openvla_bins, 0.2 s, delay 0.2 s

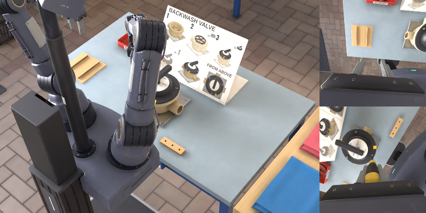R -71 -142 1895, 6 69 73, -18 72 -67, 29. L -345 -325 2020, 5 68 73, 76 45 -47, 46. Base. Camera 1540, -5 -68 -73

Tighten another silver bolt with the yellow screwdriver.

129 128 127 123 65 61 0 128 128 128 128 128 128 106 128 128 128
